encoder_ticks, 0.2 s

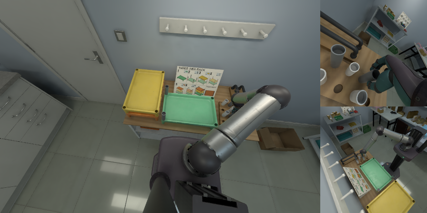R joints 45 73 14 72 -82 42 121, 497 -433 121, 0 0 -100, -11 -99 0, 32, tips 15 21 124, 24 68 126, 6 69 125, -10 40 66, -21 39 60. Torso joints 871. Base. Camera 8 160 959, 48 7 -88, 14 -99 0
2557,2881,2205,2871,1119,2530,3425,32,15,21,124,24,68,126,6,69,125,-10,40,66,-21,39,60,871,0,0,2048

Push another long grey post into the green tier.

2558,2881,2205,2872,1119,2530,3424,23,15,26,124,24,62,126,6,65,125,-10,41,65,-21,39,59,872,0,0,2048
